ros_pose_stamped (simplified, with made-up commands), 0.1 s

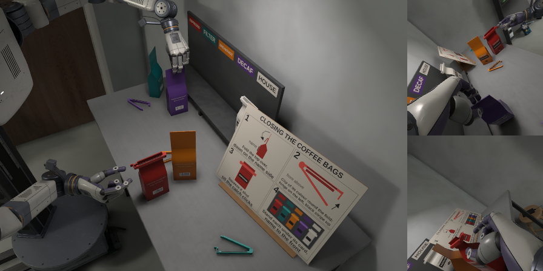R 489 -188 147, 83 55 8, 55 -84 0, 22, tips 15 21 125, 15 73 125, 7 44 74, -10 40 66, -21 40 59. L 594 298 221, 0 0 -100, -45 89 0, 13, tips 15 -32 124, 24 -60 126, 7 -59 126, -10 -40 66, -21 -39 60. Base. Camera 745 -743 891, -2 71 -71, 100 4 1
right_pose: {position: {x: 0.4888, y: -0.1876, z: 0.1465}, orientation: {x: -0.648, y: -0.194, z: -0.706, w: 0.210}}
right_gripper: {position: 0.0220}
right_thumb: {thumb_x: 0.0150, thumb_y: 0.0212, thumb_z: 0.1246}
right_index: {index_x: 0.0153, index_y: 0.0728, index_z: 0.1253}
right_middle: {middle_x: 0.0065, middle_y: 0.0435, middle_z: 0.0741}
right_ring: {ring_x: -0.0101, ring_y: 0.0397, ring_z: 0.0664}
right_little: {little_x: -0.0212, little_y: 0.0395, little_z: 0.0595}
left_pose: {position: {x: 0.5942, y: 0.2975, z: 0.2212}, orientation: {x: -0.234, y: 0.972, z: -0.001, w: 0.001}}
left_gripper: {position: 0.0133}
left_thumb: {thumb_x: 0.0152, thumb_y: -0.0316, thumb_z: 0.1243}
left_index: {index_x: 0.0238, index_y: -0.0605, index_z: 0.1256}
left_middle: {middle_x: 0.0067, middle_y: -0.0594, middle_z: 0.1256}
left_ring: {ring_x: -0.0101, ring_y: -0.0399, ring_z: 0.0657}
left_little: {little_x: -0.0215, little_y: -0.0389, little_z: 0.0597}
base: {forward: 0.0000, left: 0.0000, turn_left: 0.000}

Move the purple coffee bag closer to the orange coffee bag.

right_pose: {position: {x: 0.4886, y: -0.1876, z: 0.1467}, orientation: {x: -0.648, y: -0.194, z: -0.706, w: 0.210}}
right_gripper: {position: 0.0224}
right_thumb: {thumb_x: 0.0151, thumb_y: 0.0213, thumb_z: 0.1246}
right_index: {index_x: 0.0155, index_y: 0.0725, index_z: 0.1256}
right_middle: {middle_x: 0.0065, middle_y: 0.0435, middle_z: 0.0739}
right_ring: {ring_x: -0.0101, ring_y: 0.0397, ring_z: 0.0654}
right_little: {little_x: -0.0209, little_y: 0.0396, little_z: 0.0596}
left_pose: {position: {x: 0.5943, y: 0.2974, z: 0.2165}, orientation: {x: -0.234, y: 0.972, z: -0.001, w: 0.002}}
left_gripper: {position: 0.0048}
left_thumb: {thumb_x: 0.0153, thumb_y: -0.0356, thumb_z: 0.1243}
left_index: {index_x: 0.0238, index_y: -0.0545, index_z: 0.1256}
left_middle: {middle_x: 0.0067, middle_y: -0.0534, middle_z: 0.1256}
left_ring: {ring_x: -0.0102, ring_y: -0.0399, ring_z: 0.0658}
left_little: {little_x: -0.0212, little_y: -0.0389, little_z: 0.0597}
base: {forward: -0.0001, left: -0.0002, turn_left: 0.000}
